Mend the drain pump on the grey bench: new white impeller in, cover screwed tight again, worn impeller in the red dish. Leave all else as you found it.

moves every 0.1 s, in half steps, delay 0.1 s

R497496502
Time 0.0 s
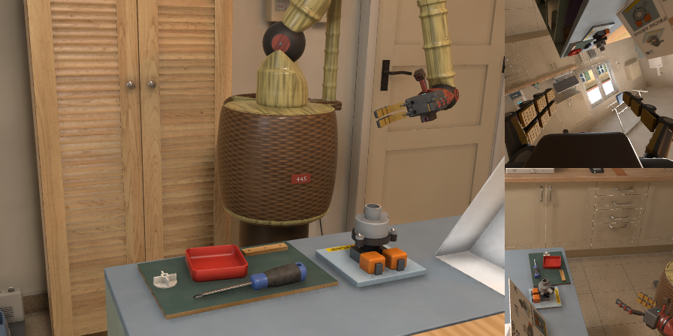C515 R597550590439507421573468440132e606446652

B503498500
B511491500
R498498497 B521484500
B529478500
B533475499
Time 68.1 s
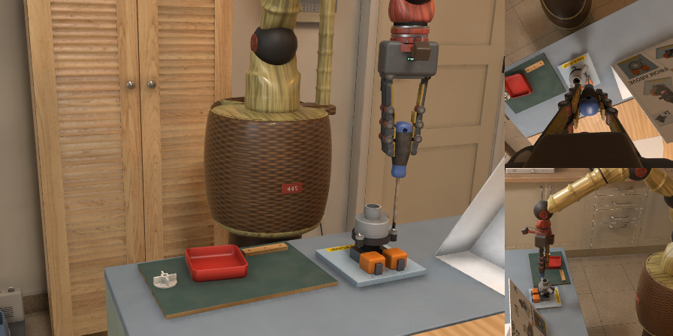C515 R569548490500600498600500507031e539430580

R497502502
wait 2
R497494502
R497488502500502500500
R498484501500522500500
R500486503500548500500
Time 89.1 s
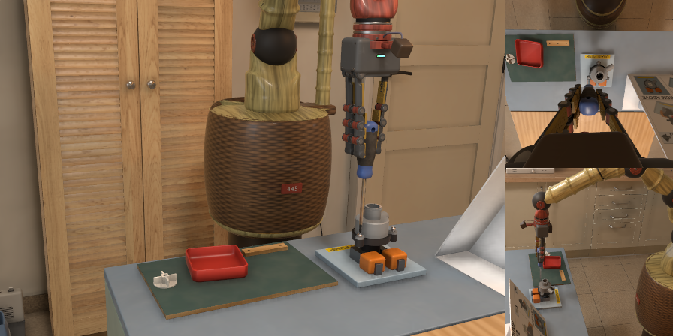C515 R551547483501600499590500544031e531431576

R497506502499496498500
R498504501499484498500
R498502501500458500500
R497502500500430500500
R497502500500418500500
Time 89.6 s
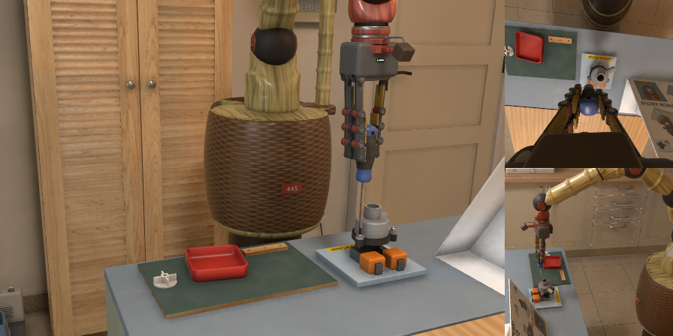C515 R551548483501600498578500563031e531432576

R496502501499416498500
R497502502499416498500
R498502501499416498500
R500502500500416500500
R500502500500416500500
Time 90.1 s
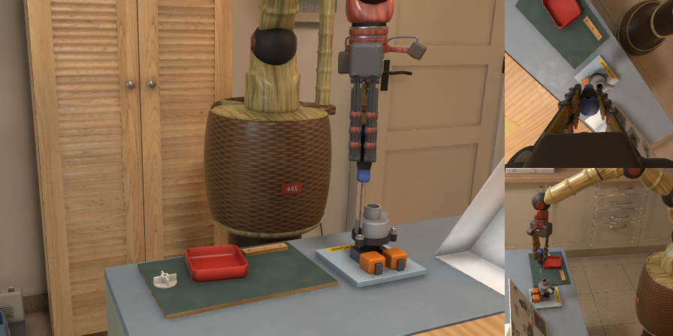C515 R550548482503600500510500599031e530432574

R500502500500416500500
R498502501499416498500
R498502501499412498500
R500502500499408498500
R503502500500400500500
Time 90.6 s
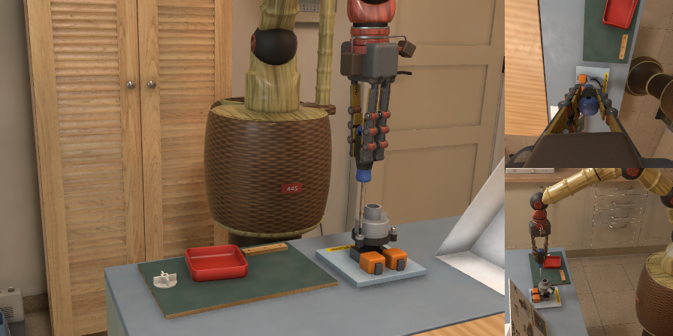C515 R550548481502600502435500576031e531433573

R503502500498394501500
R501502502499390498500
R501502502499390498500
R502502503500390500500
R502502503500390500500
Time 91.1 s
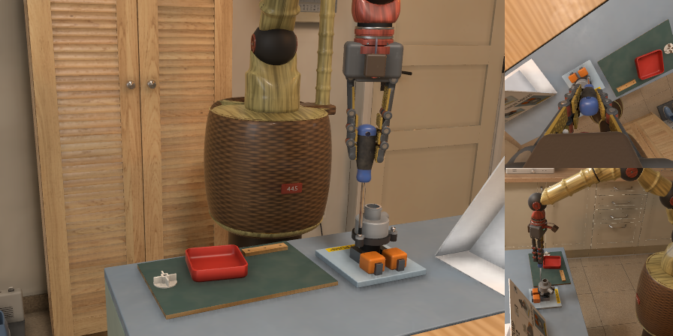C515 R551548481500600502401500487031e532434573

R502502503500392500500
R501502504499392498500
R499502506499390498500
R499502506499390498500
R499502506500390500500
